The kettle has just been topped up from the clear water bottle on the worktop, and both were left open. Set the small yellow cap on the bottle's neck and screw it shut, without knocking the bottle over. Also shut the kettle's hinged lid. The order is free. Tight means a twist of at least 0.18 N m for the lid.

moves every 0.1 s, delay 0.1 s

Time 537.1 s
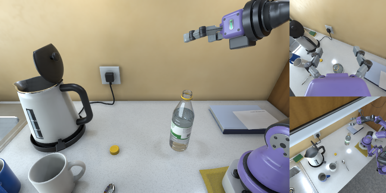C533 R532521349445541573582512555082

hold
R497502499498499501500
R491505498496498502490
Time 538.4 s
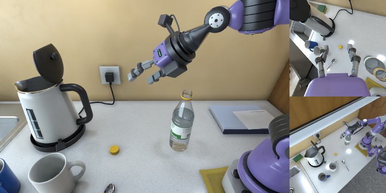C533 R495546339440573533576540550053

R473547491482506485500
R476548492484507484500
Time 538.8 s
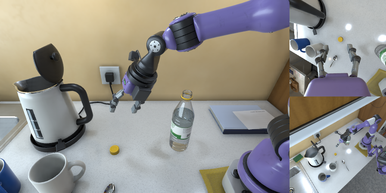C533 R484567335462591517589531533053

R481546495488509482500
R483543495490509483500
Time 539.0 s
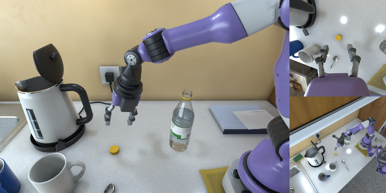C533 R478580333480598508596518522053

R485538496492508485500
R489528497494506488500
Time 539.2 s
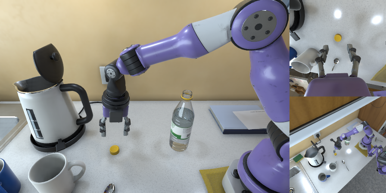C533 R476586332490599504598510517053

R493517498497504492500
R496508500
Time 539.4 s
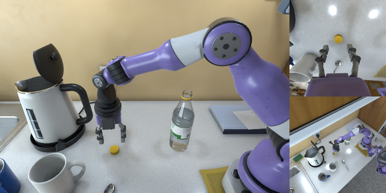C533 R474592332498600501599501512053

R499503501499500499500
R500500501499500500500
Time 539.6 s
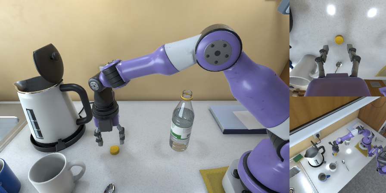C533 R473593331500600500599500511053

hold
R500500500
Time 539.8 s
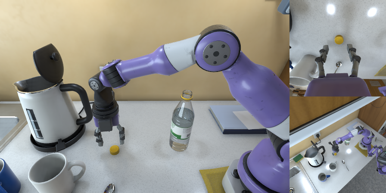C533 R473593332500600500599500511053

R501503501
R502508502
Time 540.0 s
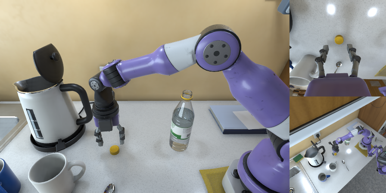C533 R473593332500600500599500511053

R503514502500501500500
R503518501
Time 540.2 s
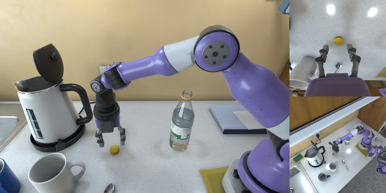C533 R474597332500600500599500511053

R502517501
R501512500
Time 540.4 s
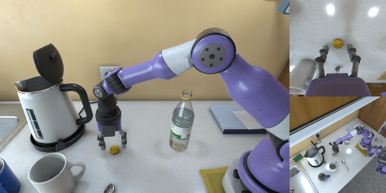C533 R474600332500600500599500510053

R500506500
hold
